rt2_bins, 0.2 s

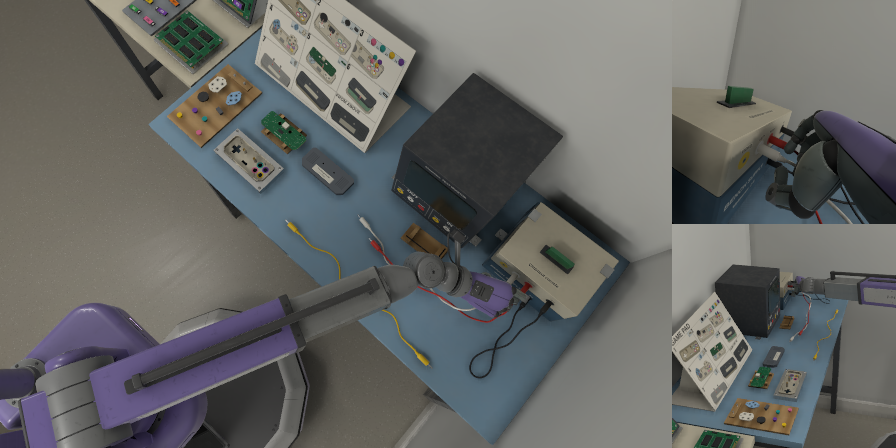R 719 -452 82, 46 -35 -81, 5 -91 42, 6, tips 17 30 104, 18 66 105, 6 36 87, -9 32 78, -18 32 70. Base. Camera 370 -277 1056, 22 21 -95, 64 -77 -2

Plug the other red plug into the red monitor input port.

0 127 129 130 128 128 128 239 128 128 128 128 128 128 128 128 128 128 128 128 128 128 128 128 128 128
